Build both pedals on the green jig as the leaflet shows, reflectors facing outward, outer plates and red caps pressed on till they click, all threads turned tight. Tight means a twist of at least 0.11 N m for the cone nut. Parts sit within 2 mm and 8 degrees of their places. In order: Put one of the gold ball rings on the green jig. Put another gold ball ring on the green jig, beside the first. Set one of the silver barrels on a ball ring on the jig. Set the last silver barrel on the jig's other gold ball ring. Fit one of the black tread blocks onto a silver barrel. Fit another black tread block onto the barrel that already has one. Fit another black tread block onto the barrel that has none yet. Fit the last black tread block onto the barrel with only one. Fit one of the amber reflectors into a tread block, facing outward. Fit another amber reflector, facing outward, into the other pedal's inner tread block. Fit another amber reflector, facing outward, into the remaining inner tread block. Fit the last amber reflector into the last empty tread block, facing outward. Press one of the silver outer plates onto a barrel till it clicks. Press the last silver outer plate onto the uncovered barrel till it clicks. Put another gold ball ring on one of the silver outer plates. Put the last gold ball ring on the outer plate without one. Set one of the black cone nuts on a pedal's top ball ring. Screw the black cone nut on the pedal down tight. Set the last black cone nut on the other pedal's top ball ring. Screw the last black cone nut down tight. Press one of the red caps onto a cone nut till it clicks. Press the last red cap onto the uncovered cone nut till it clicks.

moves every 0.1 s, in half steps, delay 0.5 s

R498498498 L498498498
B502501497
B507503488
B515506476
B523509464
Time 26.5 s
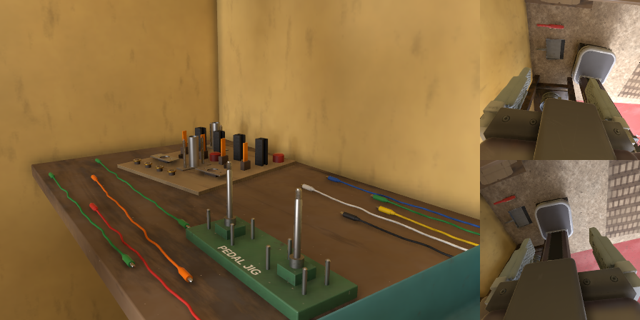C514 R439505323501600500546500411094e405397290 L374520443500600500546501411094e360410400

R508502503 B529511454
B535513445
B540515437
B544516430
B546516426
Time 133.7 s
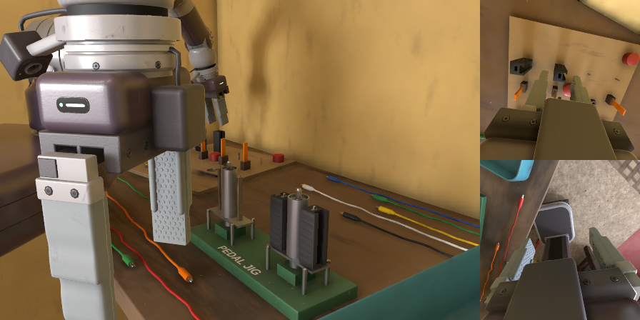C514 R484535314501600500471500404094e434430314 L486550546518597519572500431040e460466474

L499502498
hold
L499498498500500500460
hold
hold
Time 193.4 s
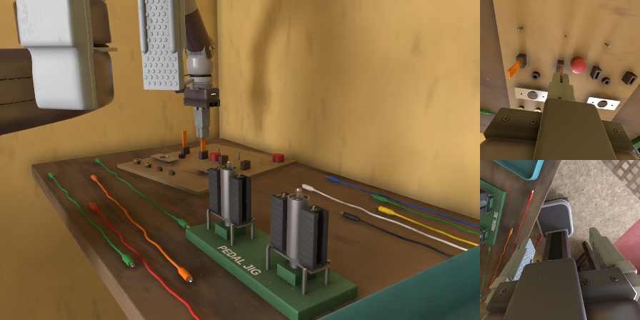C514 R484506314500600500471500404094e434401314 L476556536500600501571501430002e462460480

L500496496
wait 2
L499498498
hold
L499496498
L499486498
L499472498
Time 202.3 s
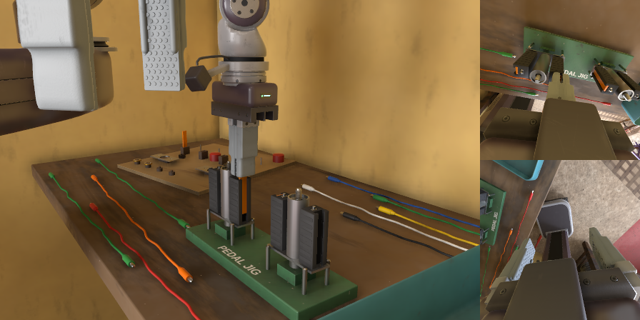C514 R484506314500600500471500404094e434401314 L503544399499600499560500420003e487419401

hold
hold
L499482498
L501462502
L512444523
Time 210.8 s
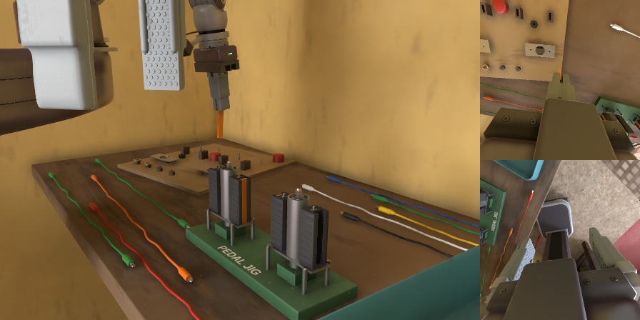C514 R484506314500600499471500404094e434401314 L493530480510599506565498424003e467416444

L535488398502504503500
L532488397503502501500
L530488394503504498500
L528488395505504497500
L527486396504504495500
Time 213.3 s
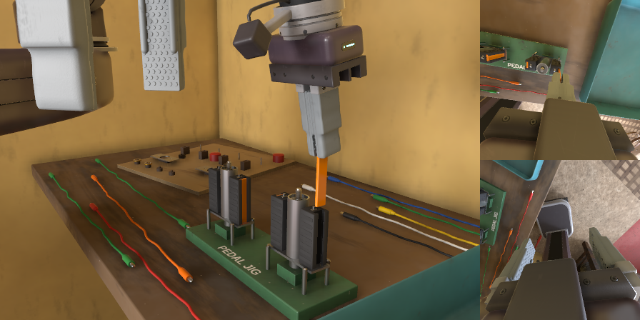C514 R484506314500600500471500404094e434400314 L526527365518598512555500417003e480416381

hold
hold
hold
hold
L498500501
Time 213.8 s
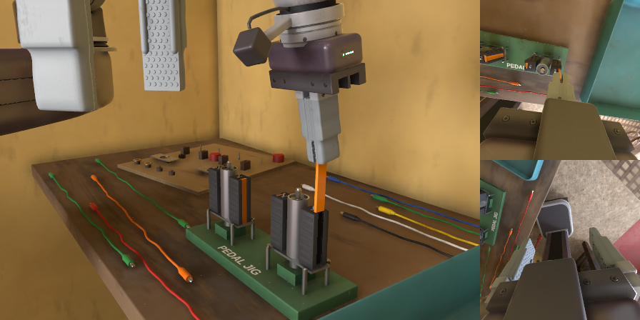C514 R484506313500600500471500404094e434401314 L526529366517598511555500417003e481418381

L498504501
L498514501
L498526501
L498536501
L498538501
L498534501
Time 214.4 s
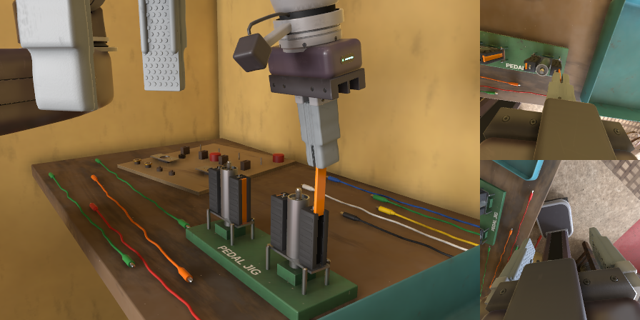C514 R484506313500600500471500404094e434401314 L526530366517598511555500417003e481418380

L496526500
L497516499
L498508501
hold
L498498501
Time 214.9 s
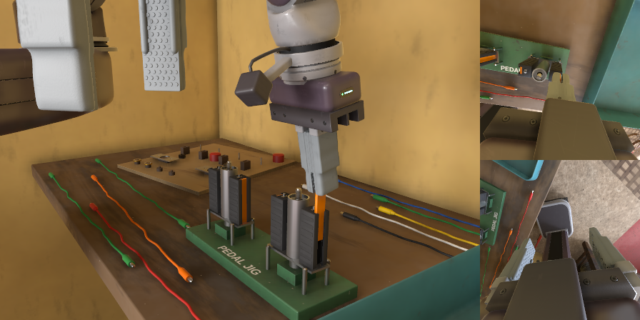C514 R484506313500600500471500404094e434401314 L526539366517598511555500417003e485423378

hold
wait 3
L497498502
hold
L497498502
hold
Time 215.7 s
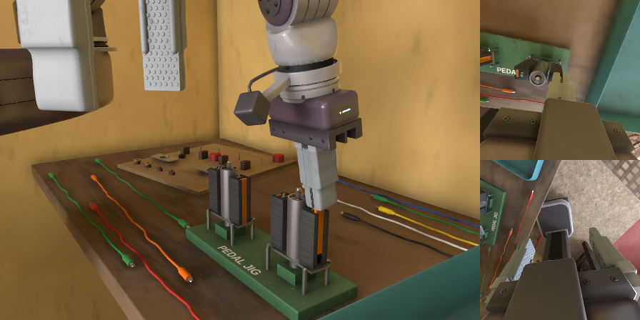C514 R484506313500600500471500404094e434401314 L526543366517598511555500417003e486427377

hold
L498498501500500500511
hold
hold
hold
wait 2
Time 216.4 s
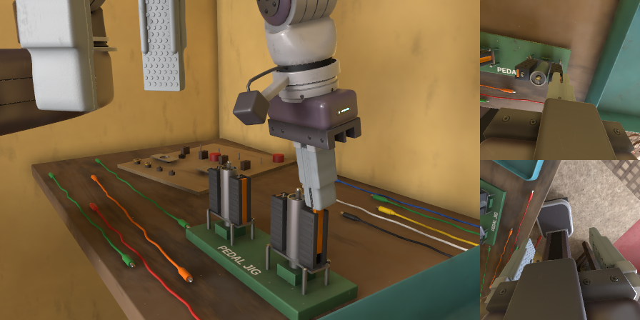C514 R484506313500600500471500404094e434400314 L526543366517598511555500417003e486427377

L498482501
L498462504500502500500
L493442523501508502500
L489432547502514503538
L487446574501522506500
L485470597503528508500
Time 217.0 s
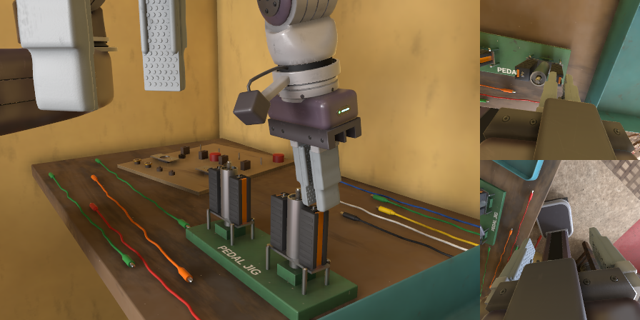C514 R484506313500600500471500404094e434401314 L526543366517598511555500417014e486427377

L484490607503530508500
L483502608503530508500e509484556
Re497502499 L479506605504530510500e520488554
L475508608504530514500e520494558
Re497504499 L473510607502528515500e518500562
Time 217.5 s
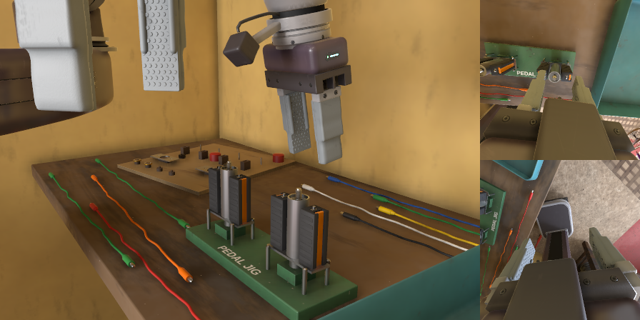C514 R484506313500600500471500404094e434400314 L525530373517598510548501412047e480415386

Re500502500 L473508604499528513500e514500564
L471508604497528511500
L469506605498528508500
L466508604497528507500
L465508602498526504500
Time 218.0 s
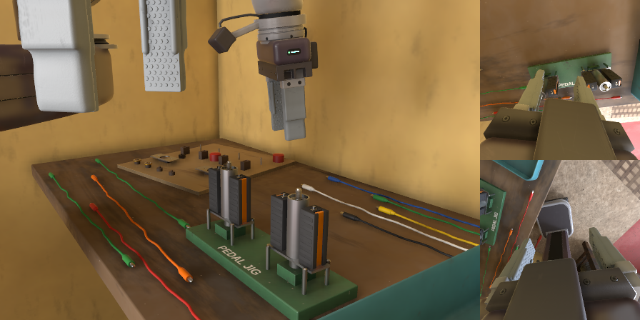C514 R484506314500600500471500404094e434401314 L519529405509599507518505402052e483410402

L462508602498528501500
L460508601500528500500
L458508602502528499500
L457508600503530498500
L457508600507530496500
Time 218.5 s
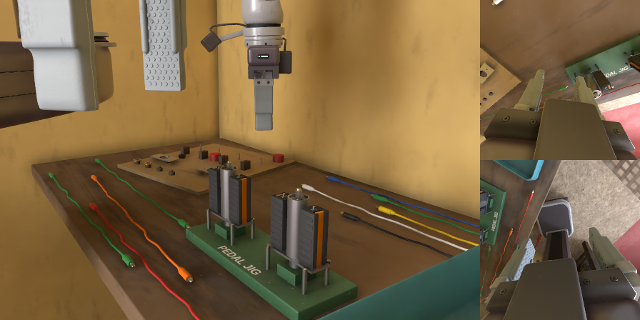C514 R484506314500600500471500404094e434401314 L512531430502600502494502400052e484411422

L455510601508530497500
L454510600506532501500
L453512598502532503500
L455520594500532504500
L457526586500530504500
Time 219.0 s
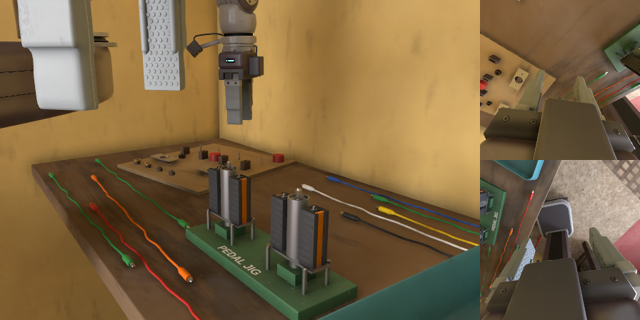C514 R484506314500600500471500404094e434401314 L501534461502600499465500406052e478415440

L469528560502520503500
L482526532504512502500
L492516510
hold
hold
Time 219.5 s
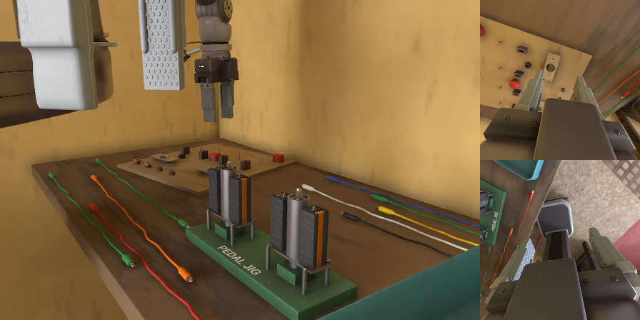C514 R484506314501600500471500404094e434401314 L489538488502600500439501421052e470422456

L499498498500500500500
hold
hold
hold
hold
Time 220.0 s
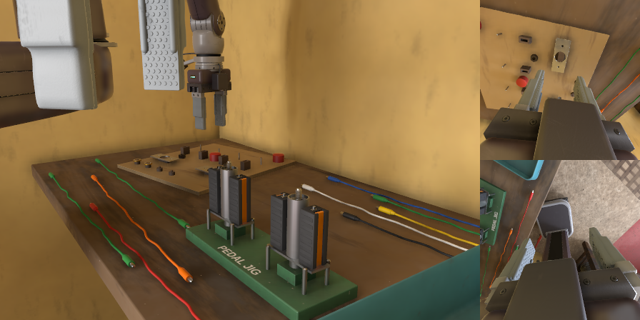C514 R484506314501600500471500404094e434401314 L484543497500600500430500428052e468428462

L500498496
hold
hold
hold
R499504498e498506501 L499502498e500506500
R499516498e498518501 L499514498e500518500
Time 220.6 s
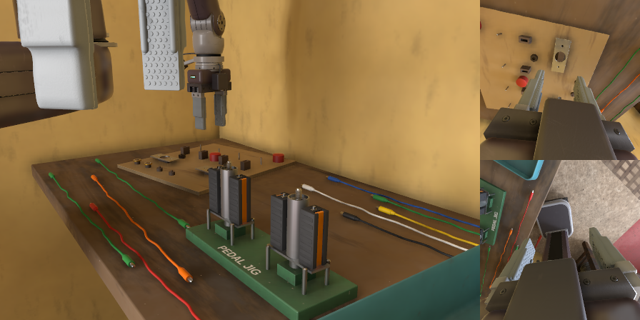C514 R484506314500600500471500404094e434401314 L484543497500600500430500428052e468428462

R499532498e503528501 L499530498e502532503
R499540498e507532500 L499538498e503538505
R499534498e504530500 L499534498e502534503
R499528498e500528500 L499528498e501530502
R498526497e500528500 L499524498e500528500
R498528497e500528500 L499524498e502528499
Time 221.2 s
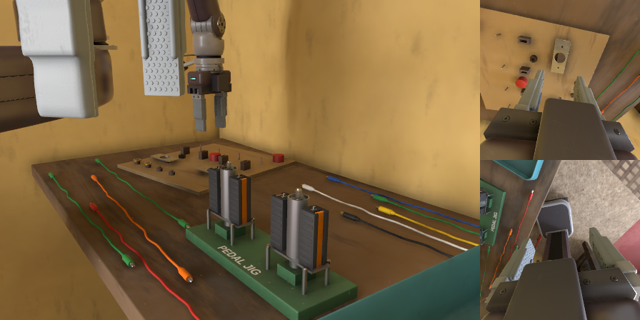C514 R484508314501600500471500404094e434403314 L485545497500600500430500428052e469430462

R499526498e500528500 L499524498e500528500
R499526498e498528501 L499526498e500528500
R499526498e500528500 L499526498e500528500
R499524498e500526500 L499524498e500526500
R499514498e493522500 L499512498e500518496
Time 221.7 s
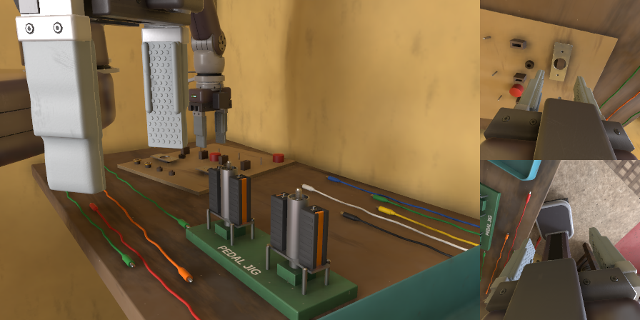C514 R484517314500600500471500404094e435411314 L485554497500600500430500428052e469439463

R499504498e491514501 Le499508494
Re497504502 L499498498
hold
hold
L501512497
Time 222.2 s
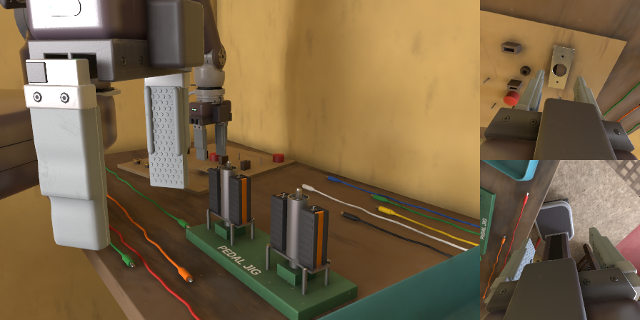C514 R484524314500600500471500404094e435419314 L485562497500600500430500428052e469446463

L501522497
L499532498
L499534498
L499524498
L501512497
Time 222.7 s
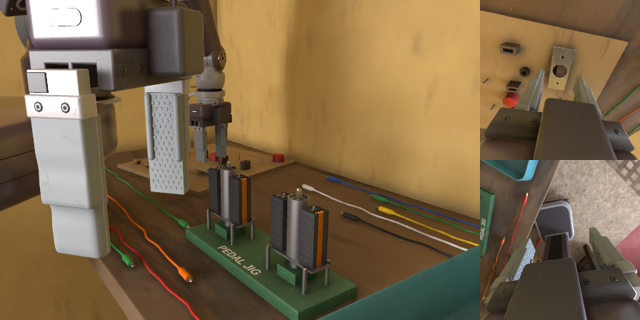C514 R484525314500600500471500404094e434420314 L485562497500600500430500428052e469447462

hold
hold
L497498499502500499460
L497498499500500500460
L499498498500500500465
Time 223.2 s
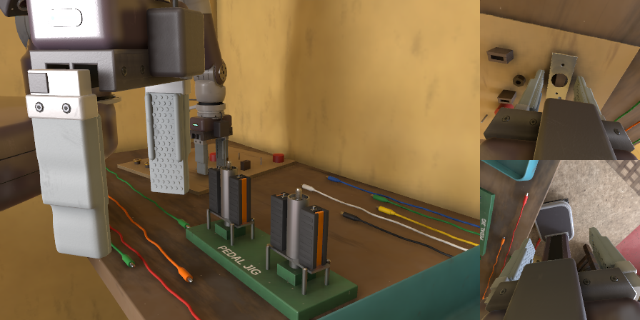C514 R484525314500600500471500404094e434420314 L485570496500600500430500428052e470453465

hold
hold
hold
L499482498
L502462492
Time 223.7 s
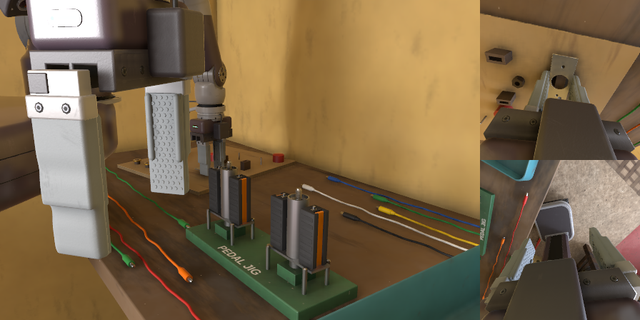C514 R484525314500600500471500404094e434420314 L485571496500600500430500428035e470454465

L514448465500502500500
L528444435500504500500
L538450414498506501500
L542460405498506501500
L543468402497506499500
L543472402497506499500
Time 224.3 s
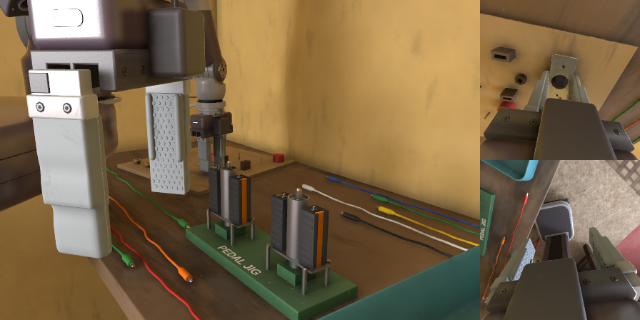C514 R484525314500600500471500404094e434420314 L485568496500600501430501428035e470450463

L542474398497506499500
L541474396
L539474397497504499500
L537474397497506499500
L536476395497506499500
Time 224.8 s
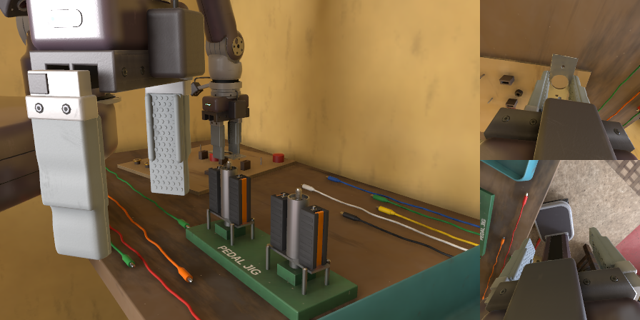C514 R484525314500600499471500404094e434420314 L494556476500600502428501431035e475437447

L533476394497506499500
L528476395
L525476392497504499500
L524476391497506499500
L519476391497506499500
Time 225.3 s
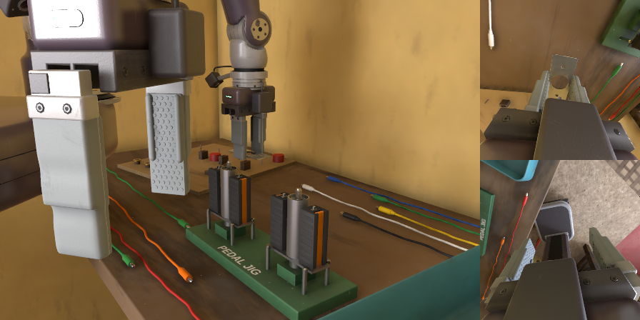C514 R484525314500600499471500404094e434420314 L507549446500600501424501435035e480430428

L516476393497504499500
L514476390497504499500
L511476389497506499500
L509480390497506499500
L506490393496506500500
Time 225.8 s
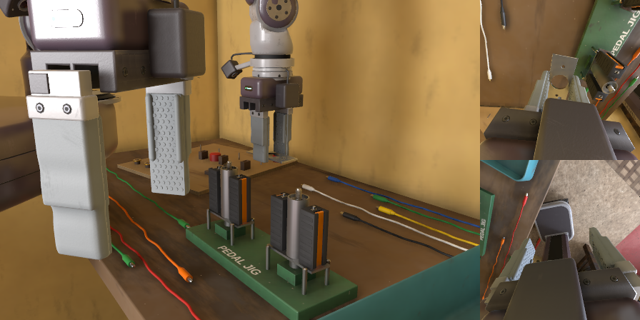C514 R484525314500600499471500404094e434420314 L515542417500600502421501439035e480426411

L506500400496506500500
L502516432
L500526467
L498518489
hold
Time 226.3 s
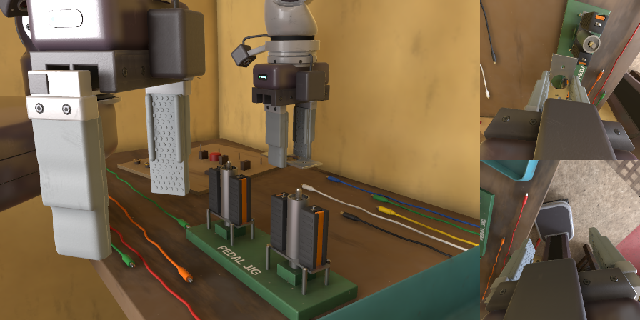C514 R484525314500600500471500404094e434420314 L519536388501600502418502442035e478424396

L498498501
hold
hold
hold
hold
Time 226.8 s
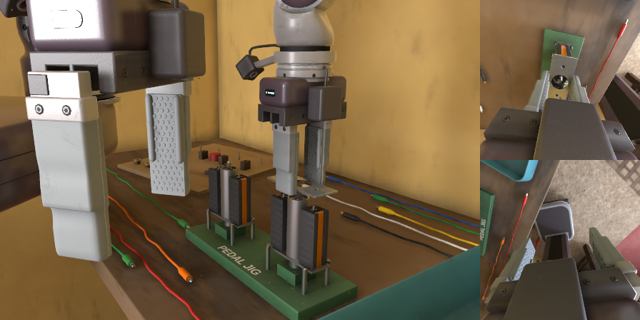C514 R485525313500600500471500404094e434420314 L520540372501600500417501445035e481428388

L499498503
hold
hold
hold
L498500501498502501500
L497502502498502504500
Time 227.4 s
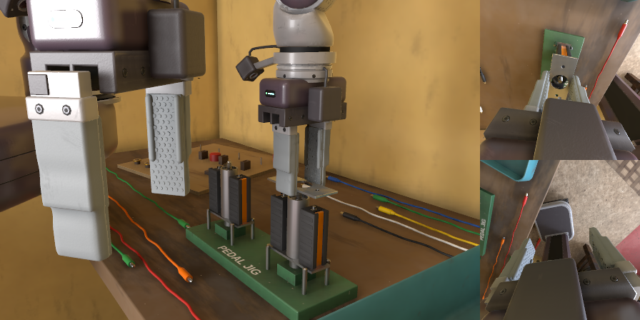C514 R484525313500600500471500404094e434420314 L520540372501600500417501445035e481428388

L497504502494500509500
L497506502491500513500
L498508504491502513500
L499508503492502510500
L498506501494500506500
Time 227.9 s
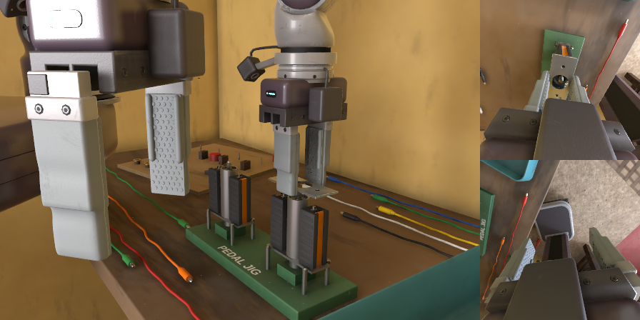C514 R484525313500600500471500404094e434420314 L520541373500600499416499445035e482428388

L497504499498500504500
L496504500
L496502500
L494500499
L494498499
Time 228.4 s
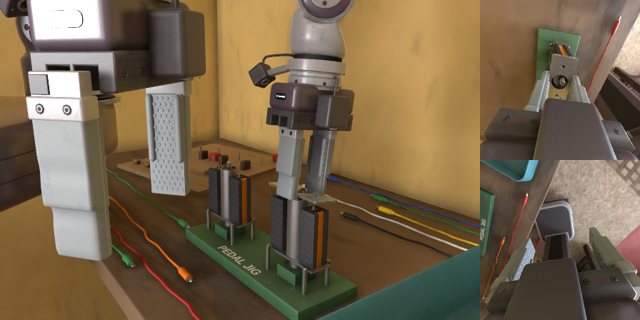C514 R485525314500600500471500404094e434420314 L520543373490599492416487447035e486431390

L494498499
L494498499501500497500
L497500499503500493500
L498500501506500491500
L498500501509500487500
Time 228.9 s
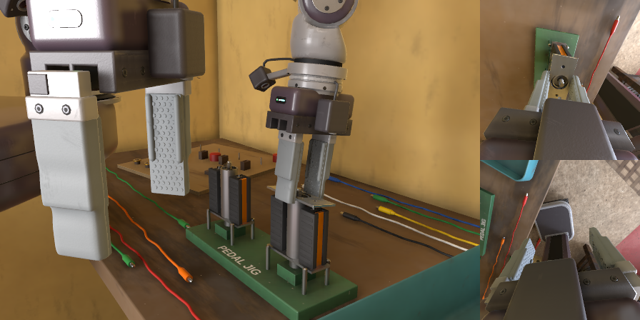C514 R484525314500600500471500404094e434420314 L520544373488599492417486446035e487432390

L498500501509500485500
L498500501507500489500
L501500502505500492500
L501502502
L498506501
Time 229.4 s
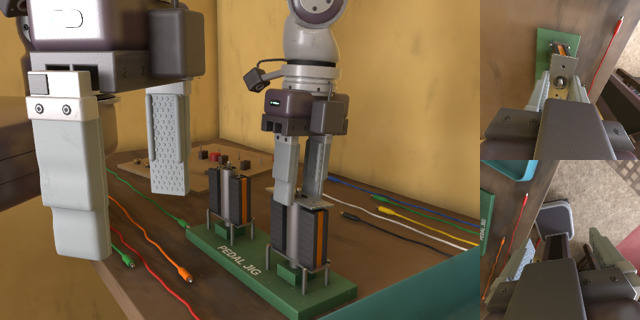C514 R484525314500600500471500404094e434420314 L520544373494600495416492446035e486431389

L498510501
L498512501
L498518501
L498522501
L499522503
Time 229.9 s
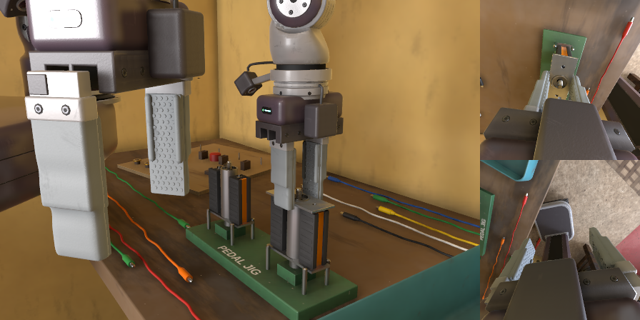C514 R484525313500600500471500404094e434420314 L520545373502600500416501446035e484430387

hold
L498514504
L497508502
L498500501
L497494502
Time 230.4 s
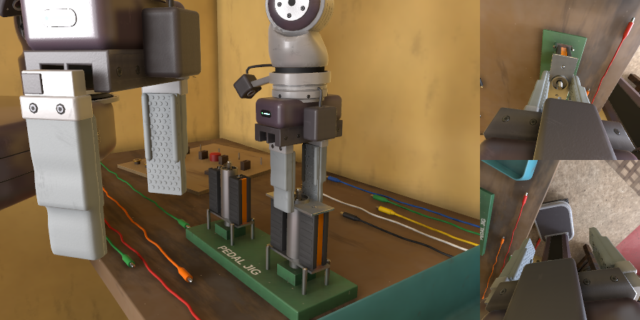C514 R484525313501600500471500404094e434420314 L520546373502600500416502446035e484431387

hold
L498494501
hold
hold
hold
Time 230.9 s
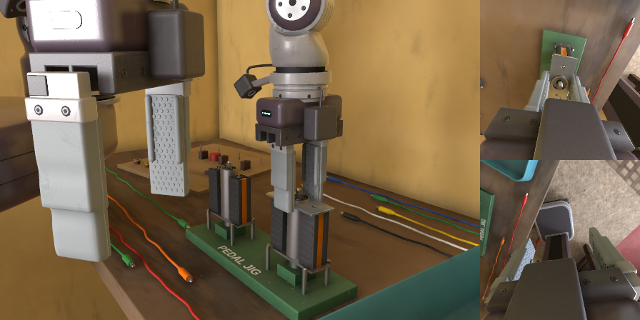C514 R484525313500600500471500404094e434420314 L520546373502600500416501446035e484430387

L498498501
L498502501499500498513
hold
hold
L498498501
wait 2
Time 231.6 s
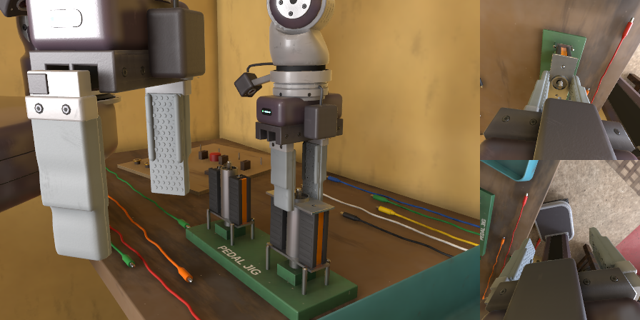C514 R484525313500600500471500404094e434420314 L520545373502600499416501446035e484430387

L498482501
L498462501
L497436502
L497420511500500500504
L496442547500498500500
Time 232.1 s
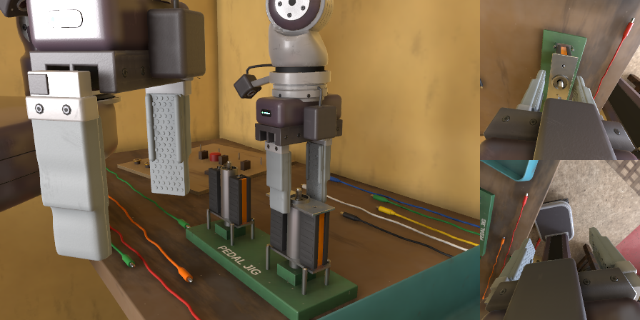C514 R484525314500600500471500404094e434420314 L520546373502600499416501446048e484430387

L495478586501496502500
L493502606501496502500
L493512609501496502500
L490516608503496501500
L484516607502496499500
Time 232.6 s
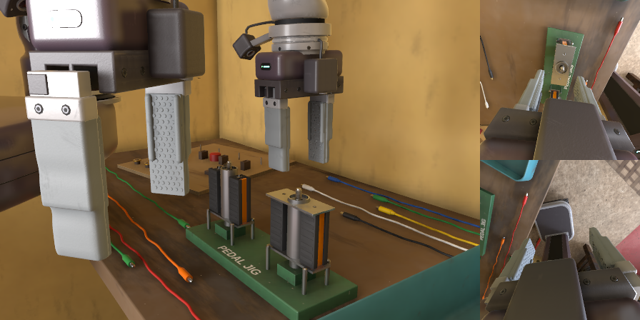C514 R484525313500600500471500404094e434420314 L520531375503600499416502446052e476423391

L482514606502496499500
L479514605503496501500
L474514606503496501500
L472514605503496501500
L466514604504496500500
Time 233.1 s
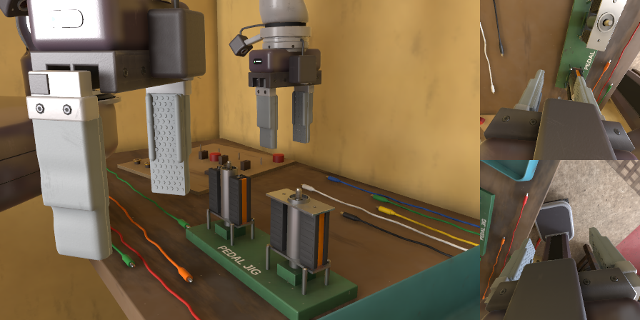C514 R484525314500600500471500404094e434420314 L518533403502600498418501443052e474421403

L462514602504496500500
L457514598504496502500
L453514598504496502500
L449512596503496501500
L445514593503496501500
